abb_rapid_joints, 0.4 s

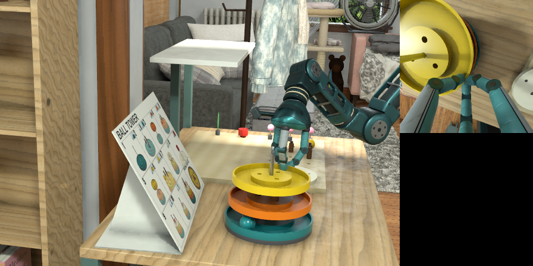R joints -32 35 98 32 -91 150, 481 344 130, 5 18 -98, -25 -95 -19, 0, tips 0 -11 153, 5 3 151, -6 3 151. Torso joints 596. Base. Camera 431 1729 585, 18 -95 -27, -98 -20 3
MoveAbsJ [-32.3,35.0,98.0,31.9,-90.8,149.8], vmax, fine, tool0;
g_MoveTo 0.0;
Set_thumb [0.0,-11.4,152.6];
Set_index [5.2,3.0,150.7];
Set_middle [-5.6,3.3,151.2];
Set_torso [595.7];
Set_base [0.0,0.0,0.0];

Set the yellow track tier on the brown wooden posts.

MoveAbsJ [-32.2,34.4,97.9,32.1,-90.0,149.4], vmax, fine, tool0;
g_MoveTo 22.5;
Set_thumb [0.0,12.4,137.7];
Set_index [-19.3,-11.1,130.1];
Set_middle [19.9,-12.3,129.4];
